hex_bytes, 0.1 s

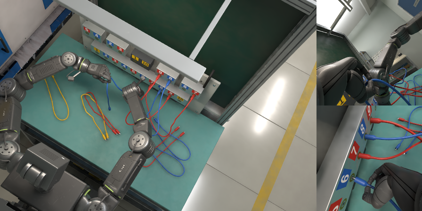R 89 1592 748, -21 56 80, 60 72 -35, 0, tips 15 30 91, 16 44 92, 6 38 53, -8 37 46, -19 35 43. L -46 1407 666, 68 68 -28, -65 73 21, 0, tips 15 -30 91, 16 -43 92, 6 -38 53, -9 -36 47, -18 -35 42. Base. Camera 1710, 12 92 37, 99 -13 0

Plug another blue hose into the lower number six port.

8157F67E8800800800FFE800800800800800800800800800800800800800800800800800800800800800FFF800800800800800800800800800800800800800800800800800800
